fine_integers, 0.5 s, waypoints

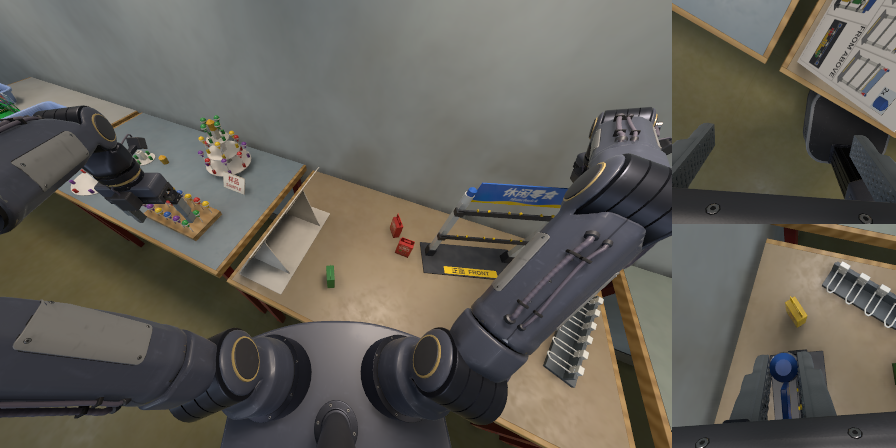R 455 -678 378, -5 -47 -88, -99 11 0, 21. L 371 411 402, 0 0 -100, 0 -100 0, 110. Base. Head 0 54. Camera 45 -1 830, 58 0 -81, 0 -100 0
45548,-67780,37839,18273,-20403,4595,2073,37056,41050,40188,31412,0,-28,11000,0,0,0,19,9499

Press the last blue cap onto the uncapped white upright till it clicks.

45468,-67746,37563,18406,-20338,4503,3973,37077,41114,40137,31397,3,-34,11000,-4,-9,1,32,9497
